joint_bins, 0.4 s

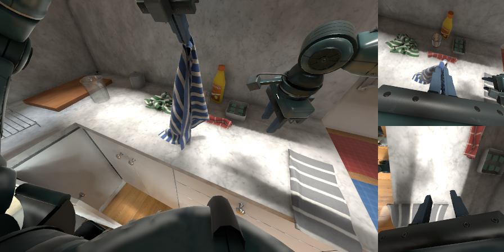R joints 116 43 -99 114 96 -88 -29, 443 -158 1113, 26 -4 -96, 95 16 26, 40. L joints 117 35 -68 105 85 -98 57, 468 106 1317, 65 -15 -75, -22 -97 0, 4. Torso joints 424. Base. Head 12 42. Camera 111 17 1359, 73 15 -67, 21 -98 0

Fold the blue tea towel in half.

118 134 136 136 127 151 150 93 128 131 131 122 128 128 141 10 128 128 128 128 128 128
